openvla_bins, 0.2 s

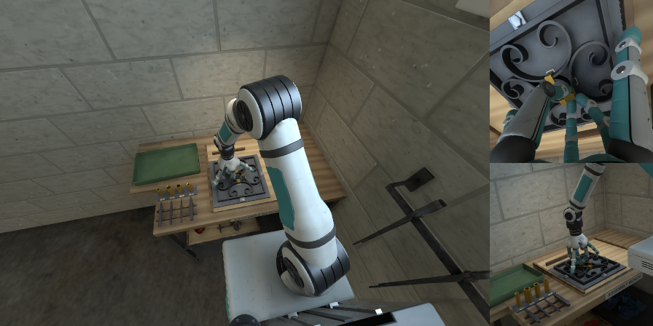R -70 55 932, 5 59 81, -40 -73 56, 13, tips 0 -13 146, 103 -33 137, 9 12 147, -8 12 146, -103 -34 137. Base. Camera 854, 0 -60 -80

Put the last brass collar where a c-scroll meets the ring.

128 128 128 128 128 128 0 128 128 128 128 128 128 128 128 128 128 128 128 128 128 128 128 128 128
